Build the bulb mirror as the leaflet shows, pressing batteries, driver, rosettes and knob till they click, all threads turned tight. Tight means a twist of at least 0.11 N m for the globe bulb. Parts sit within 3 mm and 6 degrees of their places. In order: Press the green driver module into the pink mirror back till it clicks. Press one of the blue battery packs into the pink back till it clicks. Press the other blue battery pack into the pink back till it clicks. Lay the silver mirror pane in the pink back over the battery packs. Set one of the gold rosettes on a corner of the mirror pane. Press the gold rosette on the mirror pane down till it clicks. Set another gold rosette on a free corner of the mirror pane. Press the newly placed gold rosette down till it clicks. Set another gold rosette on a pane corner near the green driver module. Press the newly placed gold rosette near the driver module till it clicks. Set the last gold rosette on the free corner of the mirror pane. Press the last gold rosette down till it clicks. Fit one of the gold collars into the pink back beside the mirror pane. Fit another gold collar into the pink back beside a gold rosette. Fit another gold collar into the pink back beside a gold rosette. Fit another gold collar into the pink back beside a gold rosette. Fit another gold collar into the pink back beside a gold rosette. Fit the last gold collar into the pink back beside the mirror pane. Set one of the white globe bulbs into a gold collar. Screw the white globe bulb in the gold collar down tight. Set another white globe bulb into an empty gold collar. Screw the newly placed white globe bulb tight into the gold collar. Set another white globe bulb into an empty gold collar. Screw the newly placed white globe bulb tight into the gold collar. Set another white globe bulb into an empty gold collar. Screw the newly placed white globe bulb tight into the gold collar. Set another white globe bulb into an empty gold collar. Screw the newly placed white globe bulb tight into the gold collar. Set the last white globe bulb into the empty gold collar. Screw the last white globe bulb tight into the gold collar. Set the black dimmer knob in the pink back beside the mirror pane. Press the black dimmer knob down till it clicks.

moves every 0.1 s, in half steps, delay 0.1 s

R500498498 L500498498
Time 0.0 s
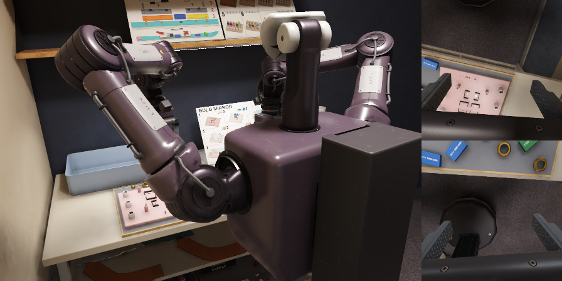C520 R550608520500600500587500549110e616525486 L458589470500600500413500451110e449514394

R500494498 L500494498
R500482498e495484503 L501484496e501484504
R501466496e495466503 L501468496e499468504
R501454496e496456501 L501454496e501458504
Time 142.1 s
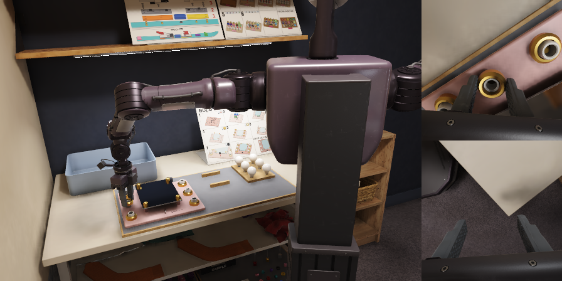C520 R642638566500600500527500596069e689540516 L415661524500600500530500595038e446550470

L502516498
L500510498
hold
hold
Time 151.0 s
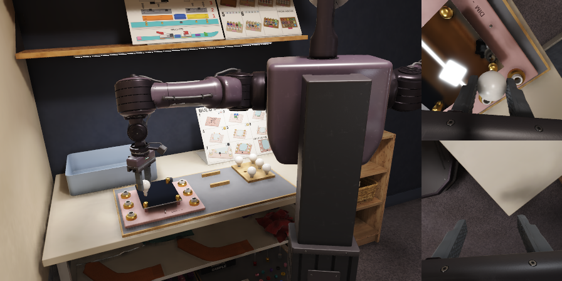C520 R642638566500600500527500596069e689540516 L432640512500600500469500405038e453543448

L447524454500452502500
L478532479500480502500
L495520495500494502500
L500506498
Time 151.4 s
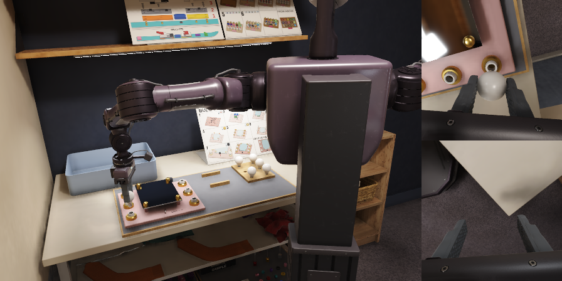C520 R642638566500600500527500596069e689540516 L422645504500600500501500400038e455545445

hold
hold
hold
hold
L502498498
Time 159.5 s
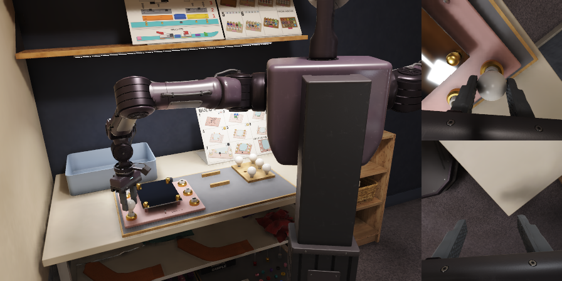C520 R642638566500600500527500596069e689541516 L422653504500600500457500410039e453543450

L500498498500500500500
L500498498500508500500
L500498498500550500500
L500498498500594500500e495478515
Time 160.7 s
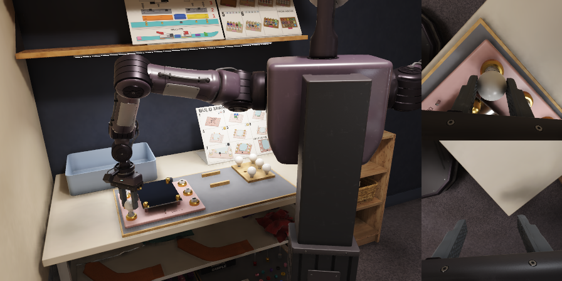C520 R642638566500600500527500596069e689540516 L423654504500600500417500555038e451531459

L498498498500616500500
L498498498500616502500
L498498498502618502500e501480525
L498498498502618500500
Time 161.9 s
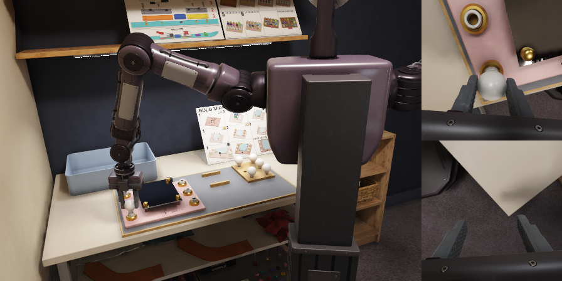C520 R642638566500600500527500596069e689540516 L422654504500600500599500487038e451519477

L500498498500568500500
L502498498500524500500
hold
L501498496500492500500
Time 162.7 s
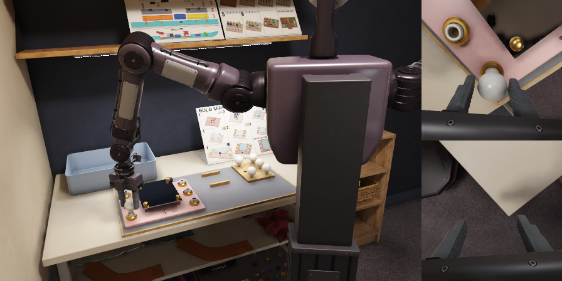C520 R642638566500600500527500596069e689540516 L422654504500600500596500472046e451518477

L500500498500382502500
L502500498500384502500e496518471
L502498498500384500500
L500498498500384500500
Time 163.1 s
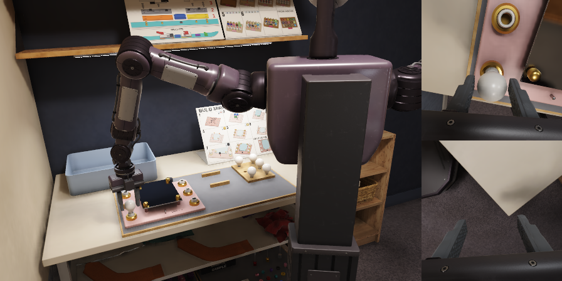C520 R642638566500600500527500596069e689540516 L422654504500600500582500557046e451521471

L500498498500384500500
L502498498500382500500e500520471
L502498498500384500500
L500498498500384500500
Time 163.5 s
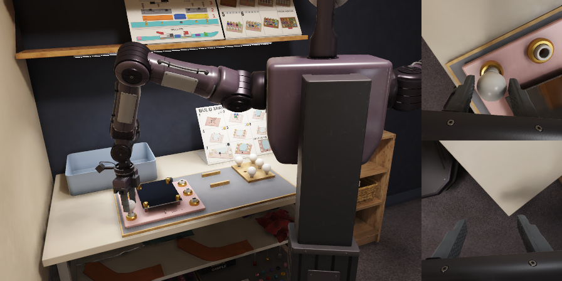C520 R642638566500600500527500596069e689540516 L422654504500600500506500600046e450525465

L500498498500384500500e500526473
L502498498500382500500
L502498498500382500500
L500498498500384500500
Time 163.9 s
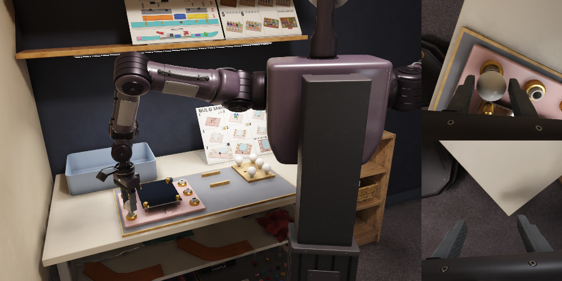C520 R642638566500600500527500596069e689540516 L423654504500600500426500567046e451531459

L500498498500384500500e503528476
L500498498500384500500
L502498498500384500500
L502498498500384500500e501534484
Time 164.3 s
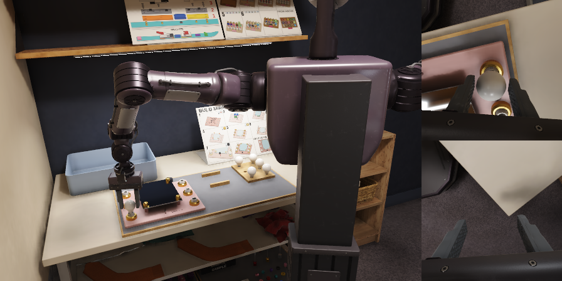C520 R642638566500600500527500596069e689541516 L422654504500600500401500484046e451536454

L502498498500382500500
L500498498500390500500
L500500498500434500500
L502498498500478500500
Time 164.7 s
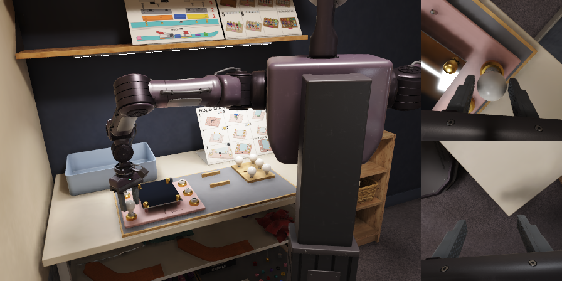C520 R642638566500600500527500596069e689540516 L422654504500600500449500414046e452543450

hold
hold
L500498498500502500497
hold
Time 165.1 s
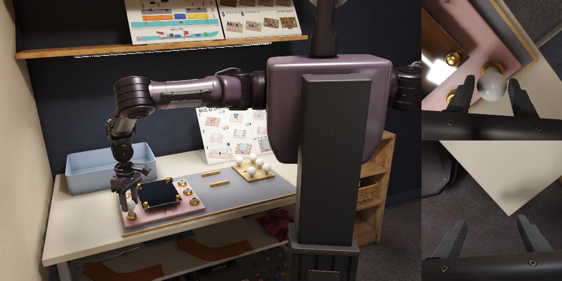C520 R642638566500600500527500596069e689540516 L423654504500600500458500409046e452543450

hold
L502498498502500500496
hold
L502498498500500500497
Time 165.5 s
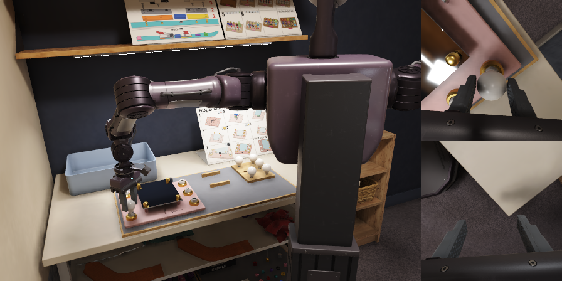C520 R642638566500600500527500596069e689540516 L422654504500600500457500410042e452543450

hold
L500498498500500500497
hold
hold
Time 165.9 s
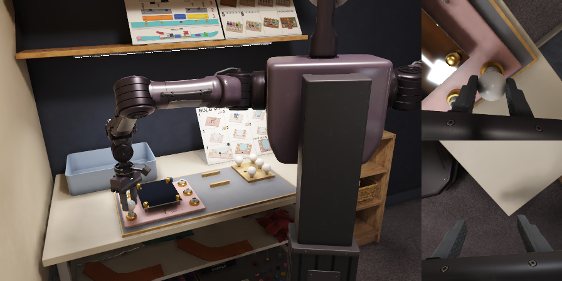C520 R642638566500600500527500596069e689540516 L422654504500600500457500410038e452543450

L500498498500508500500
L500500498500550500497e496492509
L500500498500594500496
L500500498500612500508
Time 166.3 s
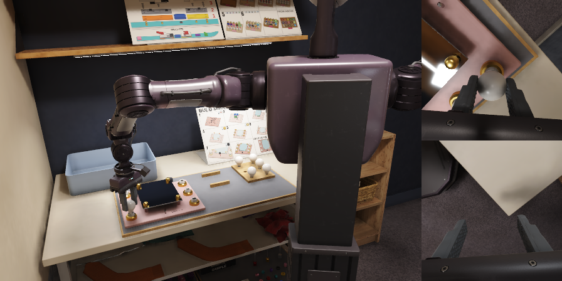C520 R642638566500600500527500596069e689540516 L422654504500600500443500418037e452542450

L500500498500616500500e496474520
L500500498500618500500
L500500498500616500500
L500500498500616500500
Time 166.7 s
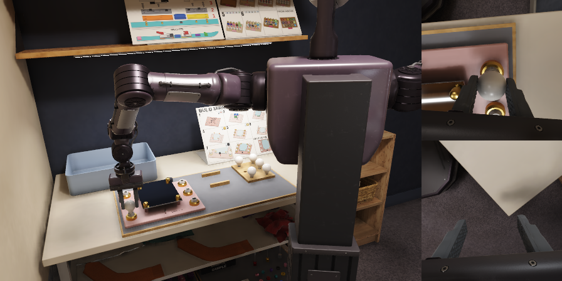C520 R642639566500600500527500596069e689540516 L423654504500600500400500492037e451536455

L500500498500616500500e497476522
L500500498500618500500
L500500498500618500500
L500500498500616500500e499478524
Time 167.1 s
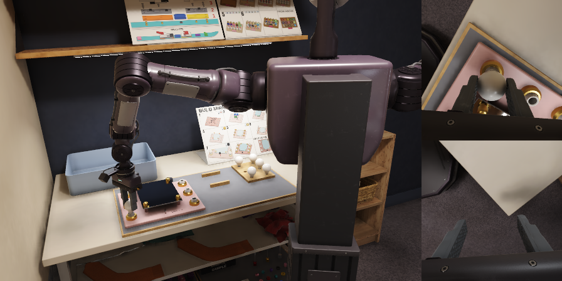C520 R642638566500600500527500596069e689540516 L423654504500600500431500573037e451530460

L500500498500616500500
L500500498500616500500
L500500498500616500500e499484524
L500500498502616500500
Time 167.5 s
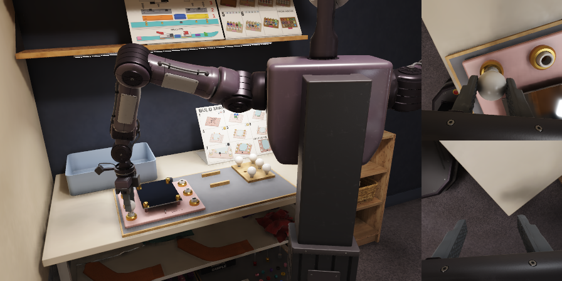C520 R642638566500600500527500596069e689540516 L423654504500600500514500599037e450525466

L500500498502618500500
L500500498500618500500
L500500498500616500500
L500500498500616500500e501490525
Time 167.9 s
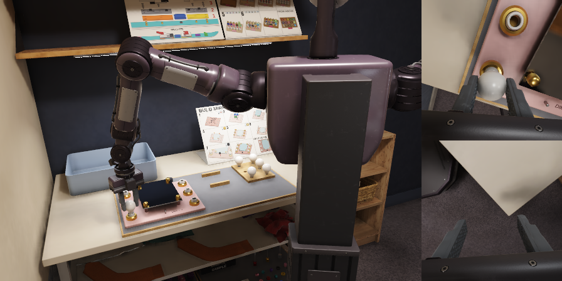C520 R642638566500600500527500596069e689540516 L423654504500600500586500551037e450521472

L500500498500616500500
L500500498502616500500
L500500498502610500510
L500500498500568500509
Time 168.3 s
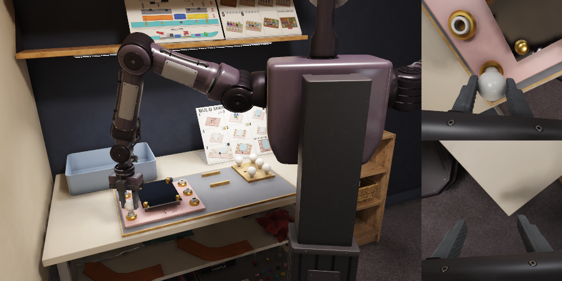C520 R642638566500600500527500596069e689540516 L422654504500600500594500465037e451518478

hold
hold
hold
hold
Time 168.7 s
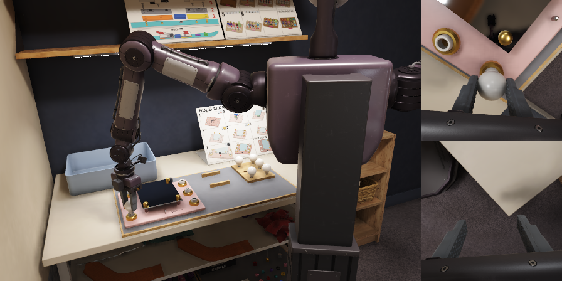C520 R642638566500600500527500596069e689540516 L422654504500600500579500439037e451517481

hold
hold
L500498498500492500500
L502496498500450500500e498506481
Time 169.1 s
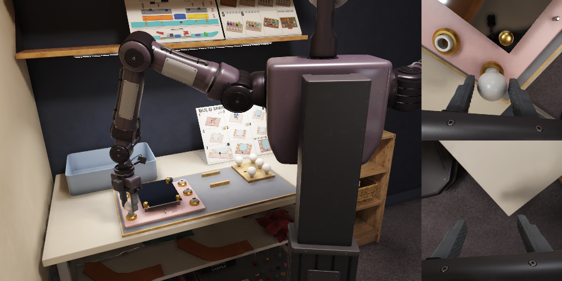C520 R642638566500600500527500596069e689540516 L422655504500600500580500440046e451518481

L502496498500406502500
L501498496500386500500
L501500496500384500500
L500498498500384500500e496518471
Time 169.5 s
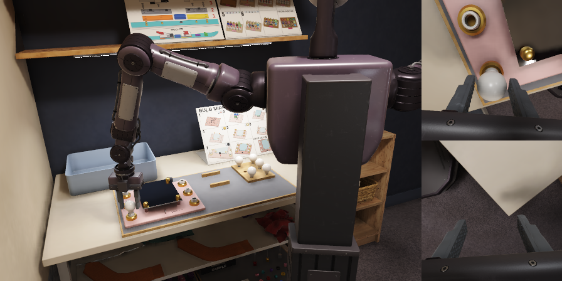C520 R642638566500600500527500596069e689540516 L422654504500600500600500505046e451519476

L502498500500382500500
L502498498500382500500
L503498497500384500500
L500498498500384500500e498522471
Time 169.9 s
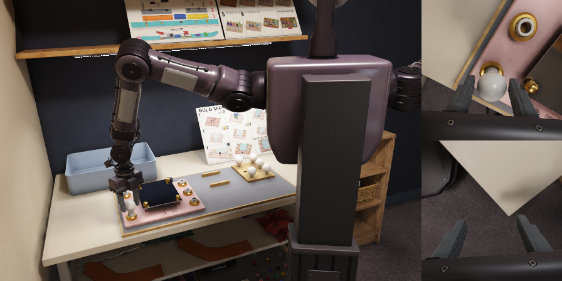C520 R642638566500600500527500596069e689540516 L422654504500600500558500581046e450523470

L500498498500384500500
L502498498500384500500
L502498498500384500500
L500498498500384500500e499528475
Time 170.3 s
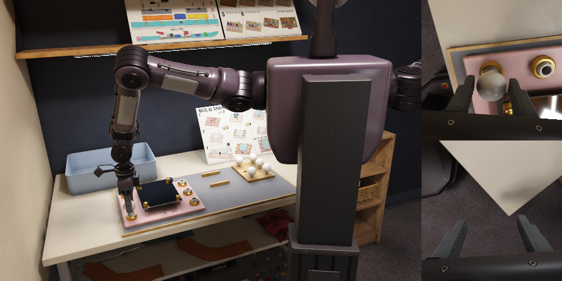C520 R642638566500600500527500596069e689540516 L422654504500600500473500596046e450527464

L500498498500384500500
L501500496500382500500
L500498498500382500500
L502498498500384500500e503528476
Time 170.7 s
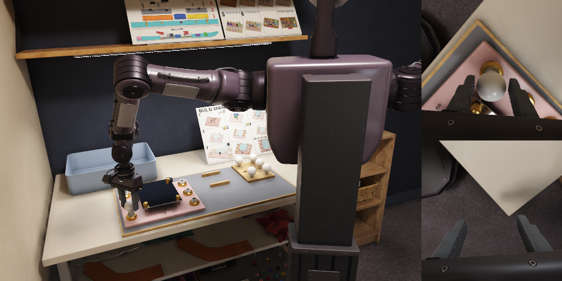C520 R642638566500600500527500596069e689540516 L422655504500600500408500539046e451532458

L502498498500384500500
L502498498500384498500
L500498498500384498500e502532482
L500498498500382500500
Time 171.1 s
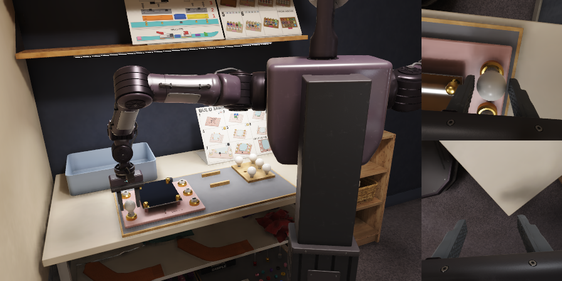C520 R642638566500600500527500596069e689540516 L422654504500600500412500453046e451538453

L500500498500390500497
L502500498500434500500
L502498498500478500496
L502496498500496500497
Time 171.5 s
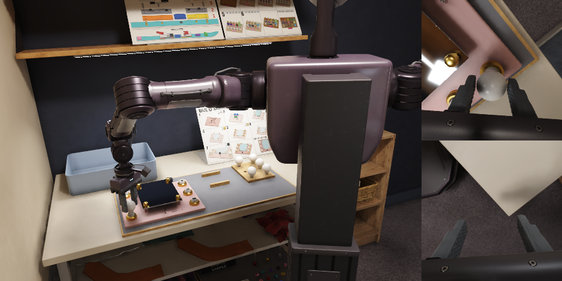C520 R642638566500600500527500596069e689540516 L422655504500600500457500410042e452543450

hold
L502498498500502500497
hold
hold
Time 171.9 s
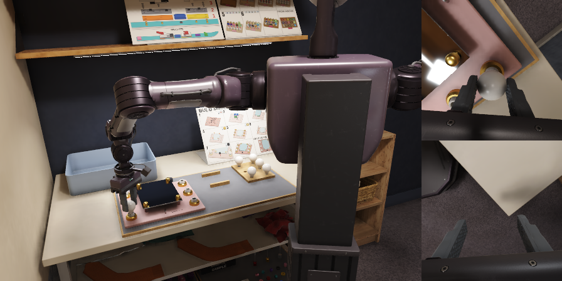C520 R642638566500600500527500596069e689540516 L422654504500600500457500410039e452543450

L502500498500508500497
L502500498500550500500e499492504
L502500498500594500500
L500500498500614500500
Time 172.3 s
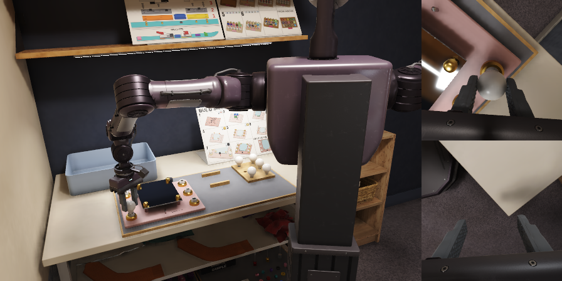C520 R642639566500600500527500596069e689541516 L422654504500600500435500424038e452543451

L501500496500616500500
L501502496500618500500e493478521
L501502496500618500500
L501502496500616500500
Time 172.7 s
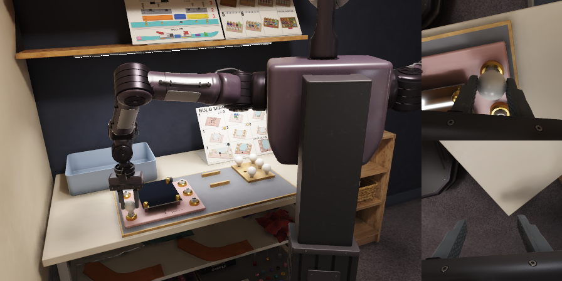C520 R642638566500600500527500596069e689540516 L423654504500600500400500503038e451536455

L501502496500616502500
L500502498500618502500
L498502498500618500500e496482526
L498502498500618500500
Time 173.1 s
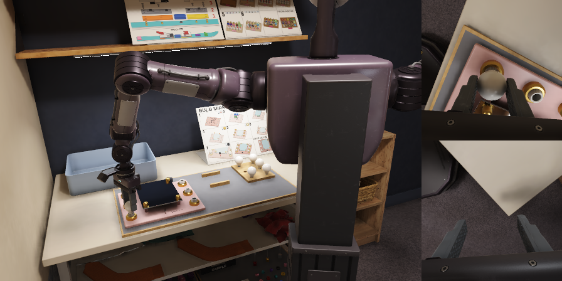C520 R642638566500600500527500596069e689540516 L423654504500600500440500580038e450530461

L498504498500616502500
L498504498500616502500
L498504498500616500500e498486526
L498504498500618500500
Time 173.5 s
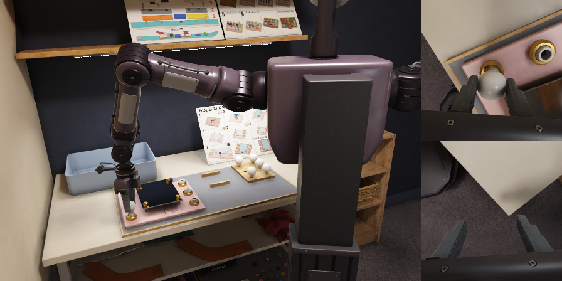C520 R642638566500600500527500596069e689540516 L423655504500600500524500597038e450525467

L498504498500618500500
L498504500500616500500
L500504500502616500500e500492527
L500504500502618500508
